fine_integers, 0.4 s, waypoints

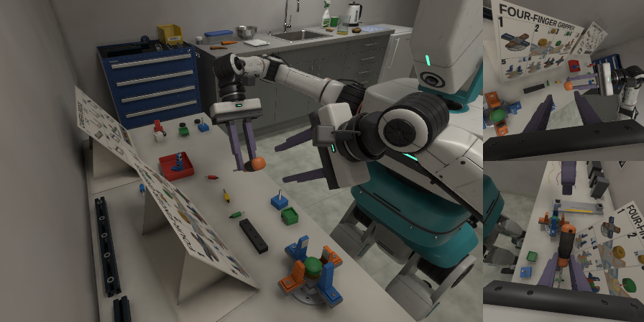R 434 -226 226, 12 58 -81, 99 -9 8, 27. L 425 -83 314, 9 -75 -65, -12 -66 74, 55. Base. Camera 726 263 636, -40 -71 -57, -86 50 -2
43425,-22573,22557,-19673,-18336,-7112,2729,42538,-8299,31401,22865,-919,1727,5455,0,0,0

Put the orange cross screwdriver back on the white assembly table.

42663,-33246,21135,-23198,-15380,-4730,6,42496,-7535,32092,22886,-929,1634,5455,0,-2,-1
